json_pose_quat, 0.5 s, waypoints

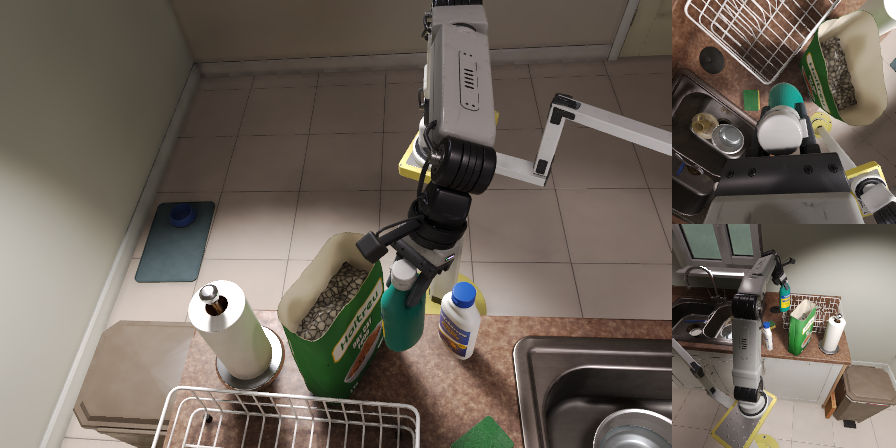R 631 136 1316, 42 -18 -89, -35 -94 3, 26. Camera 933 274 1907, -48 -36 -80, -47 87 -11
{"arm": {"position": [0.631, 0.136, 1.316], "rotation": [0.056, 0.956, -0.169, 0.231], "gripper": 0.026}}

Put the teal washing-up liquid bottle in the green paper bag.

{"arm": {"position": [0.637, 0.061, 1.396], "rotation": [0.047, 0.966, -0.086, 0.237], "gripper": 0.019}}
